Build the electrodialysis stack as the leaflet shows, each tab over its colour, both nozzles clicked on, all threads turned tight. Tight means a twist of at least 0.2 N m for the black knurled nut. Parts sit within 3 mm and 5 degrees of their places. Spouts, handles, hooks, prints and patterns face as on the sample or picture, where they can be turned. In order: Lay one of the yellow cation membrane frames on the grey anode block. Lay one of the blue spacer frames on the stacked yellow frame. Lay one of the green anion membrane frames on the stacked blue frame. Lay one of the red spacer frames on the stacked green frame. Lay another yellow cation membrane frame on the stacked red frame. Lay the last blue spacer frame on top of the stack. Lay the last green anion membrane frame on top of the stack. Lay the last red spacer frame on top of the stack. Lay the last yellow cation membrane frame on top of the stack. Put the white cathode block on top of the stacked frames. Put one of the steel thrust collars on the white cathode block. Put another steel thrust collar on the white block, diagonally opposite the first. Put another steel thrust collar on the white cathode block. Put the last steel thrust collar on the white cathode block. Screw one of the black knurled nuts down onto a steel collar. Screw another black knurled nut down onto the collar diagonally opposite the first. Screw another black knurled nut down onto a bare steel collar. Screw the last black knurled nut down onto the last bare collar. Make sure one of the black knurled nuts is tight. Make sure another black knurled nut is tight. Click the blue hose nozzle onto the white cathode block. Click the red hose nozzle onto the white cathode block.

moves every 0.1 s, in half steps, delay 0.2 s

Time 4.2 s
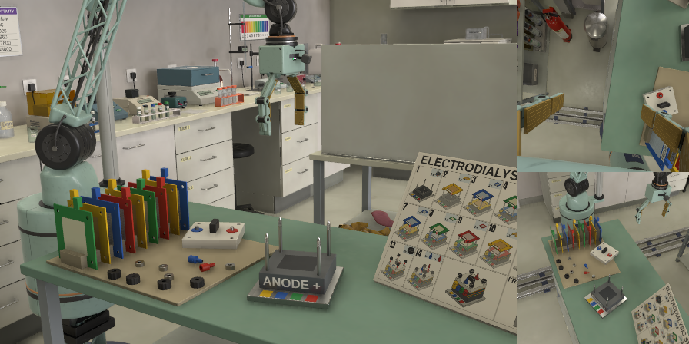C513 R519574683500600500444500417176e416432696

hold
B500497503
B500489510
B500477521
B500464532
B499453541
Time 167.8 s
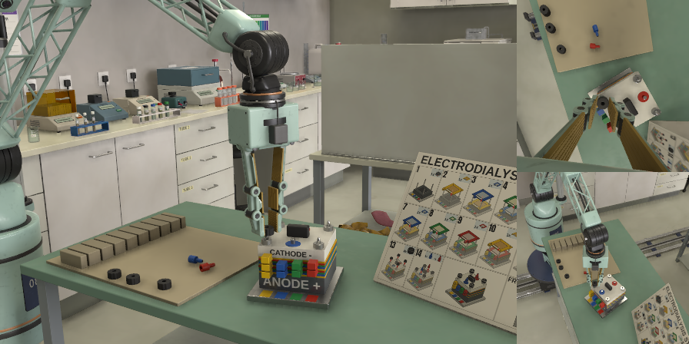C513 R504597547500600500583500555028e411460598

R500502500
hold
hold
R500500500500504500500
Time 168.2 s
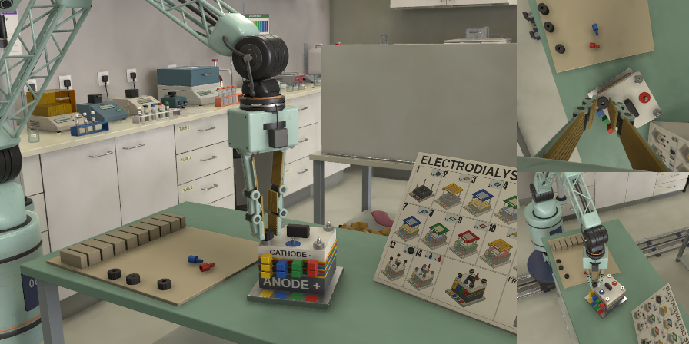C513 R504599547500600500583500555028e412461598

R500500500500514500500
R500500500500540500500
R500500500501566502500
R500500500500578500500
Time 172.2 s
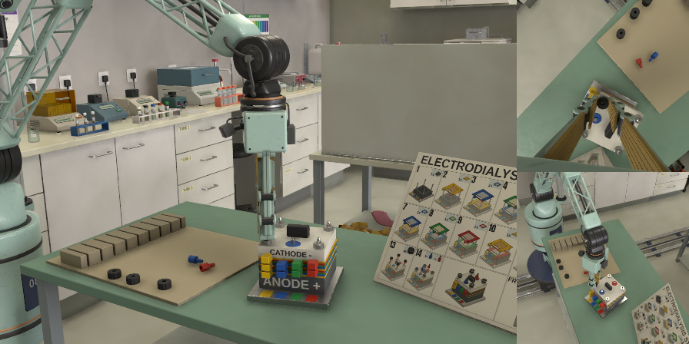C513 R504599547500600500501500600028e412461597

R500500500500518500500
hold
R500500500500500500500
R500500500500500500510
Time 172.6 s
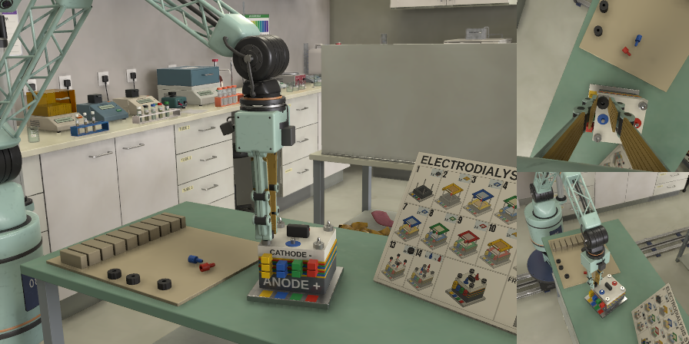C513 R504599547500600500530500596028e412461597

R500500500500496500506
R500500500500486500500
R500500500500460500500
R500502500500434500500
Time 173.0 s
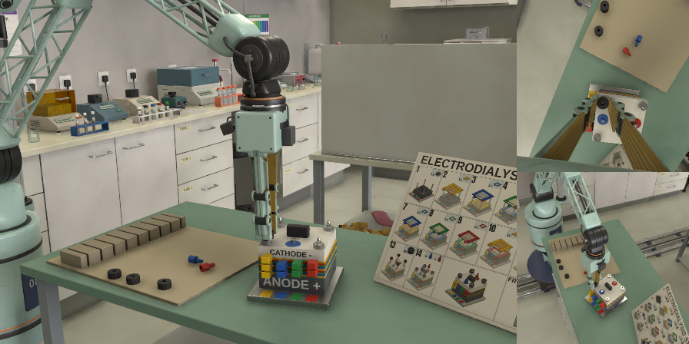C513 R504599547500600500528500596032e412461597

R500500500500420500500
R500500500500418500500
R500500500500420500500
R500500500500420500500
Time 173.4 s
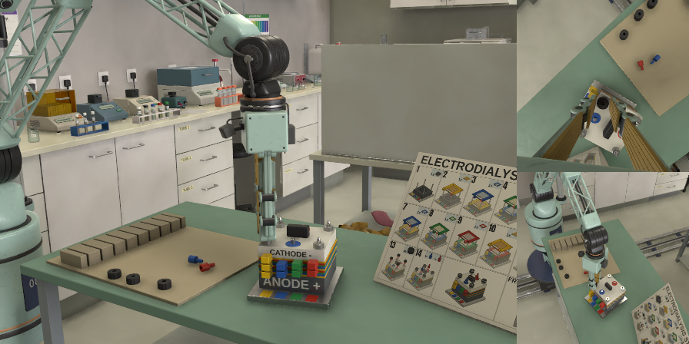C513 R504599547500600500482500598034e412461597

R500500500500418500500
R500500500500418500500
R500500500500420500500
R500500500500420500500
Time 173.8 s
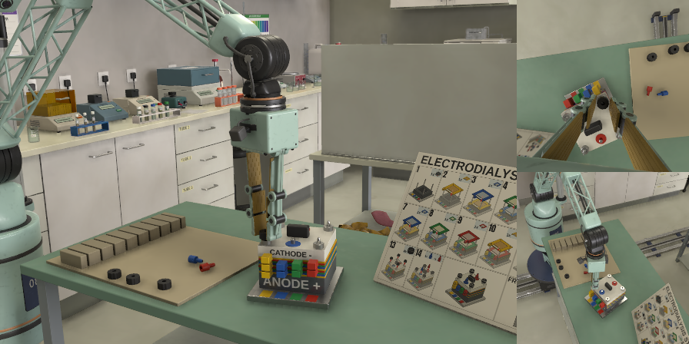C513 R504599547500600500436500577034e412461597

R500500500500420500500
R500500500500420500500
R500500500500418500500
R500500500500418500500
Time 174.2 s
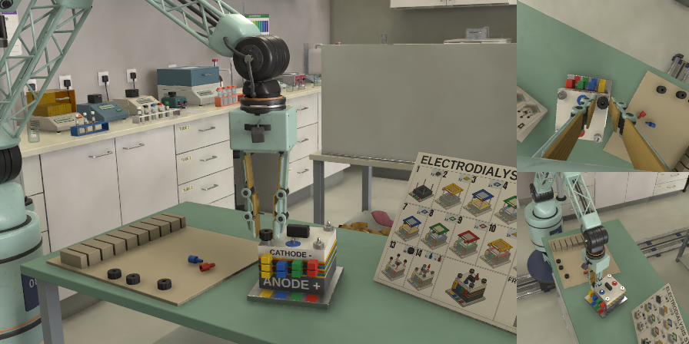C513 R504600547500600500402500522034e412461597

R500500500500420500500
R500500500500420500500
R500500500500420500500
R500500500500418500500
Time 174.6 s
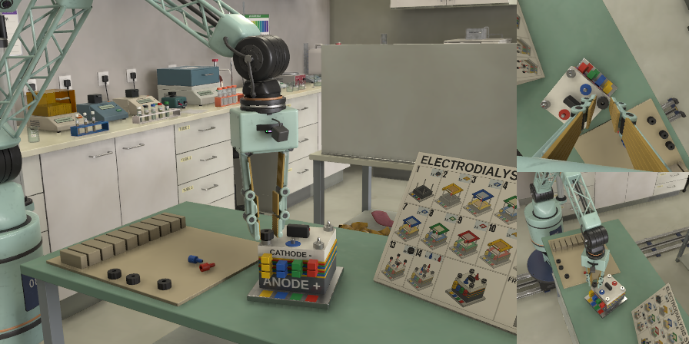C513 R504600547500600500406500465034e412461597

R500500500500418500500
R500500500500420500500
R500500500500420500500
R500500500500420500500
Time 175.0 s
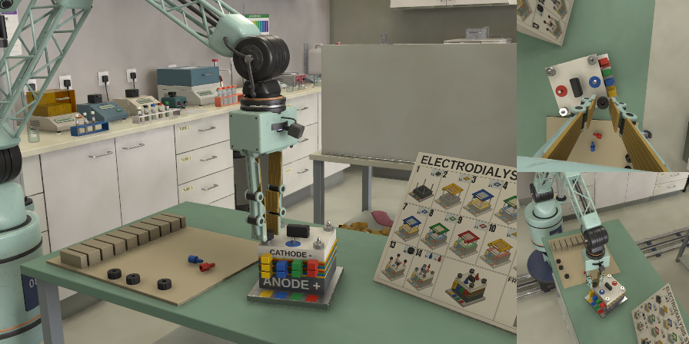C513 R504600547500600500436500423034e412461597

R500500500500420500500
R500500500500420500500
R500500500500418500500
R500500500500418500500
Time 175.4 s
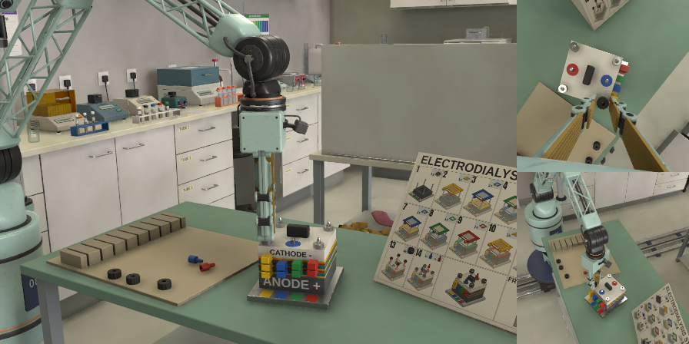C513 R504600547500600500496500400034e412461597

R500500500500420500500
R500500500500420500500
R500500500500420500500
R500500500500420500500
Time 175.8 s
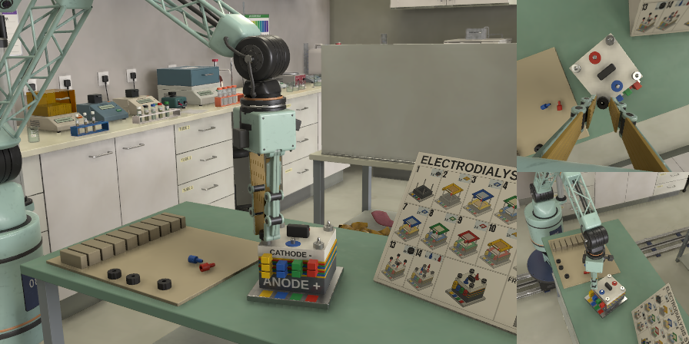C513 R504600547500600500552500414034e412461597

R500500500500418500500
R500500500500418500500
R500500500499420498500
R500500500499420498500
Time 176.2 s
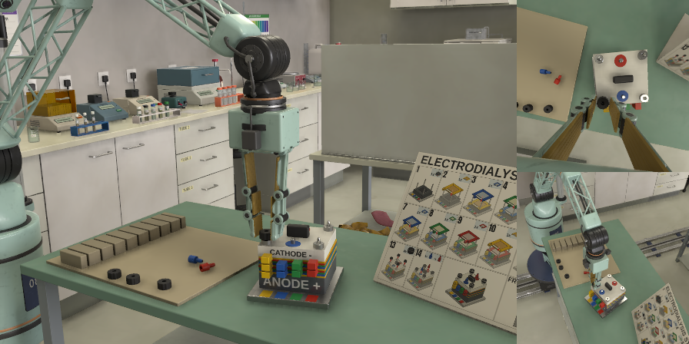C513 R504600547500600500591500458034e412461597

R498500501500420500500
R500500500500420500500
R500500500500420500500
R500498500500420500500
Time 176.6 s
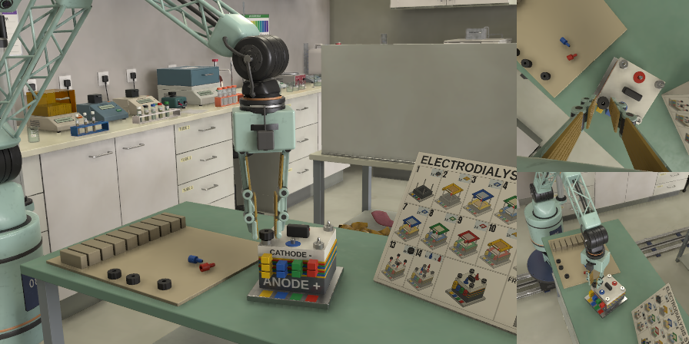C513 R504600547500600500599500514034e412461597

R500500500500418500500
R500500500500424500500
R500500500500452500500
hold
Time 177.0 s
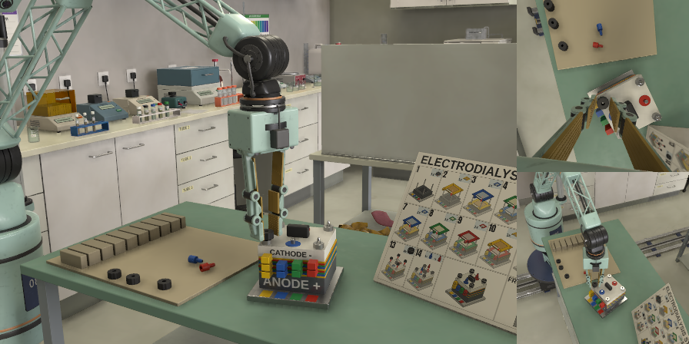C513 R504599547500600500575500566034e412461597

R500500500500498500500
hold
R500500500500502500489
R500500500500506500500
R500500500500514500500
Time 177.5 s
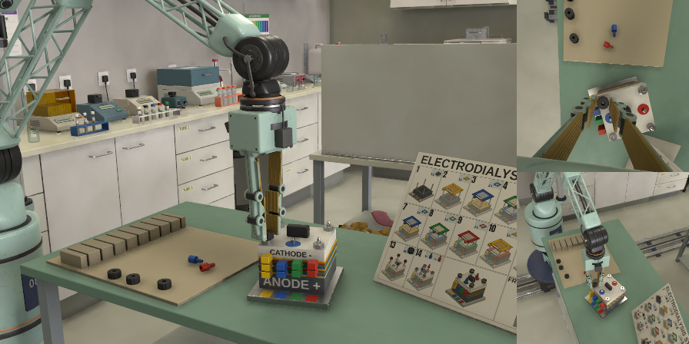C513 R504599547500600500565500576034e412461597

R500500500500538500500
R500500500500564500500
R500500500500580500500
R500500500500582500496
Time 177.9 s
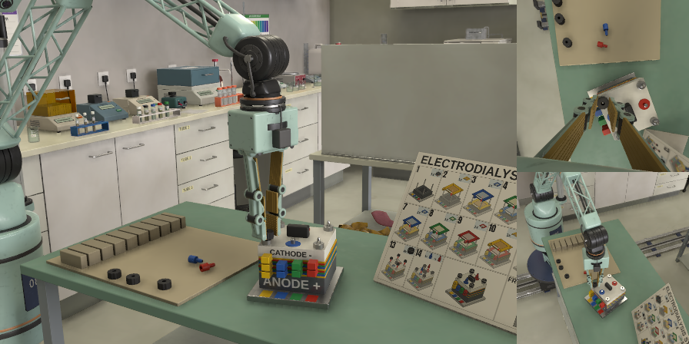C513 R504599547500600500578500563027e412461597

R500500500500582500500
R500500500500580500500
R500500500500580500500
R500500500500582500500
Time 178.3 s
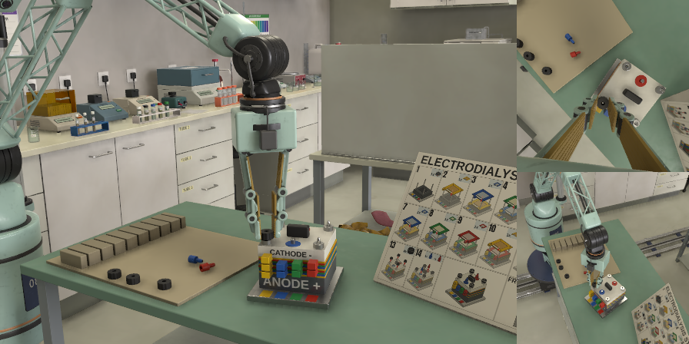C513 R504599547500600500600500509026e412461597

R500500500500582500500
R500500500500580500500
R500500500500580500500
R500500500500582500500
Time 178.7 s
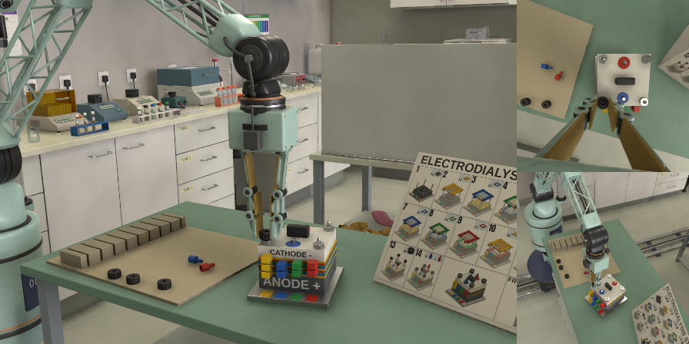C513 R504600547500600500588500452026e412461598

R500500500500582500500
R500500500500580500500
R500500500500580500500
R500500500500580500500
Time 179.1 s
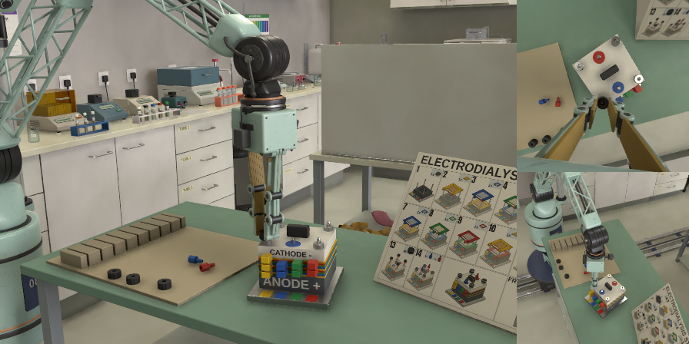C513 R504600547500600500547500412026e412461598

R498500501500582500500
R498500501500582500500
R498500501500582500500
R498500501500580500500
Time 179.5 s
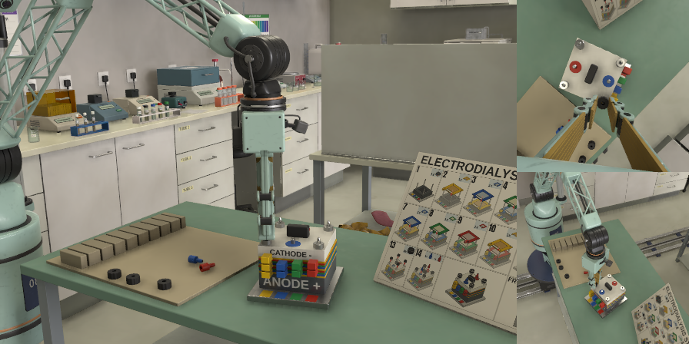C513 R504600547500600500490500400026e412461598

R498500501500580500500
R498500501500580500500
R498500501500582500500
R498500501500582500500
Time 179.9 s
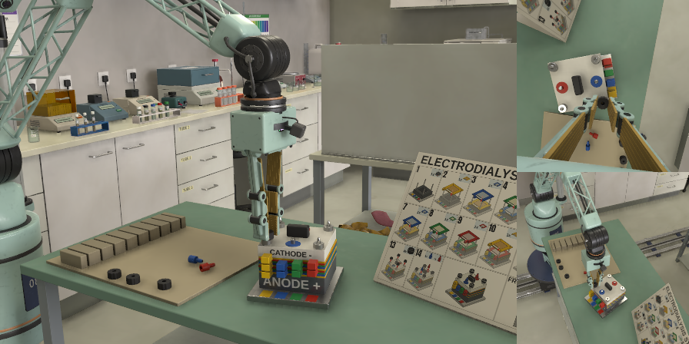C513 R504600547500600500437500422026e412461597

R498500501500580500500
R498500501500580500500
R498500501500580500500
R498500501500580500500
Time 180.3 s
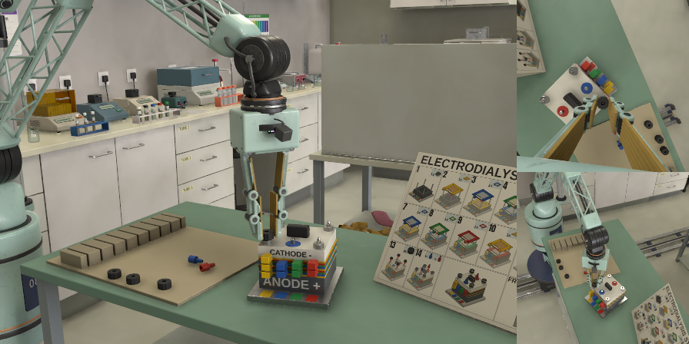C513 R504600547500600500407500463026e412461597

R498500501500582500500
R498500501500582500500
R498500501500580500500
R498500501500580500500
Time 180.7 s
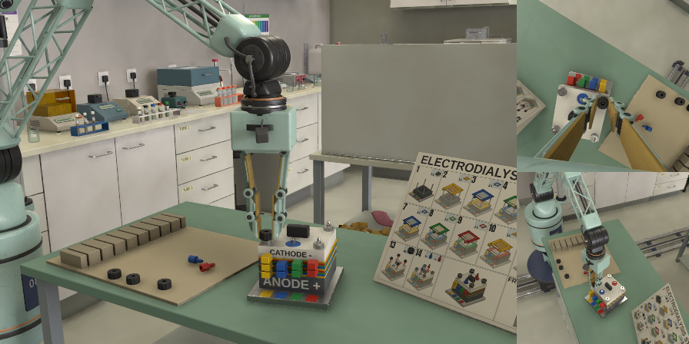C513 R504600547500600500402500520026e412461597

R498500501500582500500
R500500500500582500500
R500500500500582500500
R500500500500580500500
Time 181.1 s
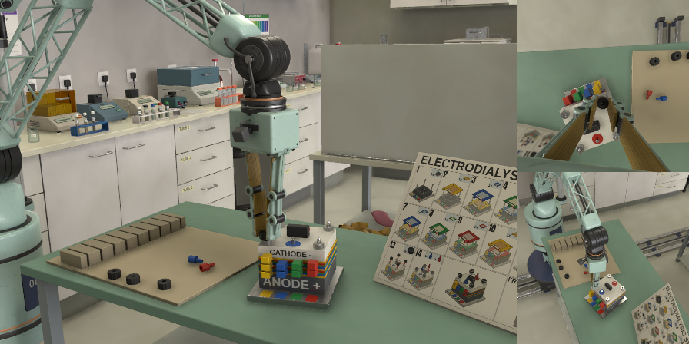C513 R504600547500600500435500576026e412461597

R500500500500580500500
R500500500500580500500
R500500500500582500500
R500500500500576500500
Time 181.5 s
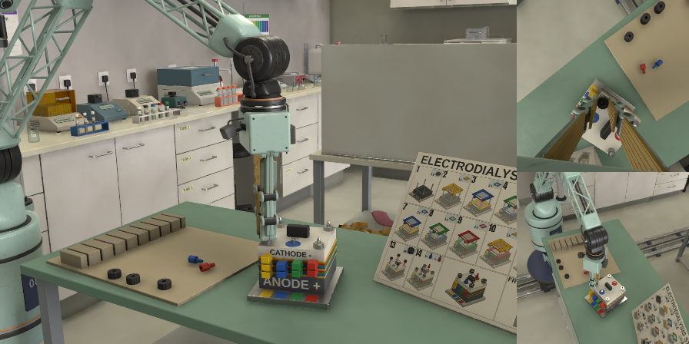C513 R504600547500600500488500599026e412461597

R500500500500548500500
R500500500500518500500
hold
hold
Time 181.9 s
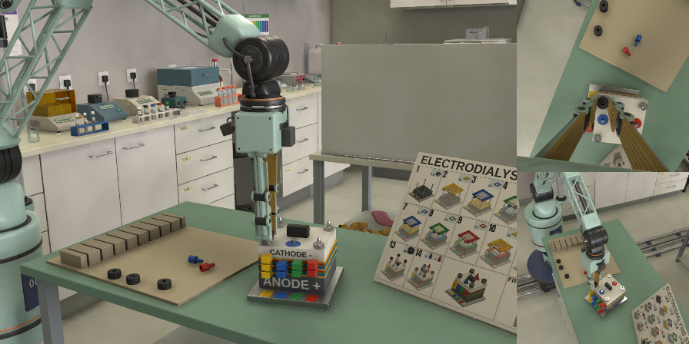C513 R504600547500600500530499596026e412461597

R500500500500494500510
R500500500500484500508
R500500500500460500500
R500500500500434500500
R500500500500420500500
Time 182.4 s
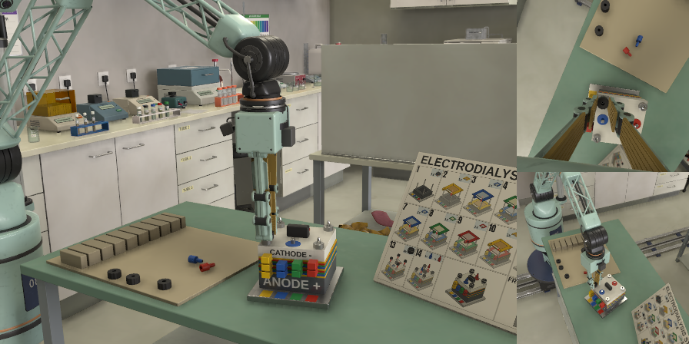C513 R504600547500600500526500597029e412461597

R500500500500418500500
R500500500500420500500
R500500500500420500500
R500500500500418500500
